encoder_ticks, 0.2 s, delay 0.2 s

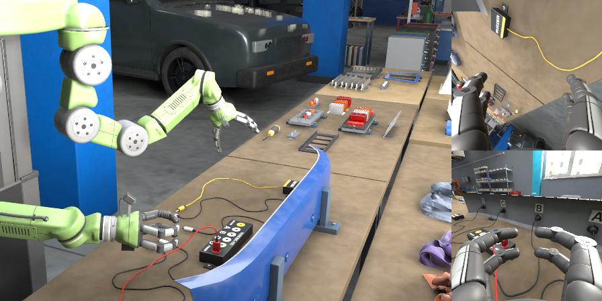R joints -26 -61 64 80 115 -8 -23, 468 20 131, 85 53 -8, 53 -85 3, 23, tips 18 -20 131, 18 20 131, -18 19 131, -18 -19 131. L joints 60 -12 66 70 145 109 114, 351 664 178, 28 50 -82, -80 -35 -49, 126, tips 18 74 147, 18 -74 147, -18 -74 147, -18 74 147. Torso joints 740. Base. Camera 1010 -989 705, -37 88 -31, 92 40 2
1756,1355,2771,2957,3358,1957,1781,23,18,-20,131,18,20,131,-18,19,131,-18,-19,131,2728,1910,2800,2849,3697,3284,3348,126,18,74,147,18,-74,147,-18,-74,147,-18,74,147,740,0,0,2048

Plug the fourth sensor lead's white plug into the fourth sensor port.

1582,1446,2575,3120,3093,2341,1865,23,18,-19,130,18,19,131,-18,19,131,-18,-19,131,2728,1910,2801,2848,3697,3284,3348,126,18,74,147,18,-74,147,-18,-74,147,-18,74,147,740,0,0,2048
